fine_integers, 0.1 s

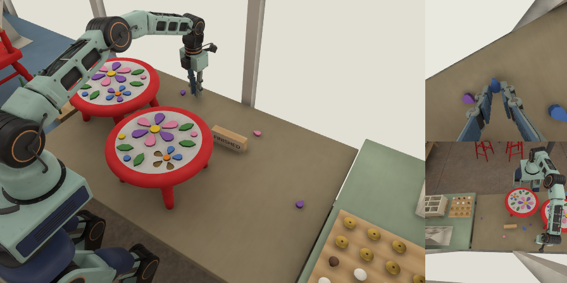R 716 3 48, 0 0 -100, -22 -97 0, 19. Base. Camera -166 -657 917, 57 38 -73, 54 -84 -1
71624,344,4802,31181,-3529,47,1936,0,0,0

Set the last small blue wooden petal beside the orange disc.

69760,-380,9253,31168,-3530,13,0,13,-2,-1
